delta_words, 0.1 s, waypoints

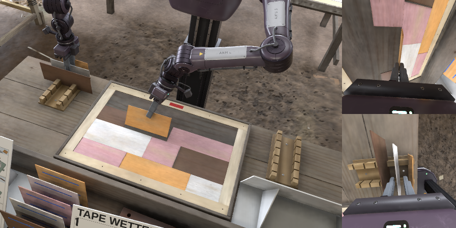R -344 900 1085, 0 100 0, 33 0 94, 24. L 3 901 838, -38 86 -34, -29 -46 -84, 2. Base. Camera 979, 7 73 68, 100 -9 0

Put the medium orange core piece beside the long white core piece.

R right 1 up 1 tipaway 0 L left 1 down 16 near 2 tipaway 0 close 2 B500500500
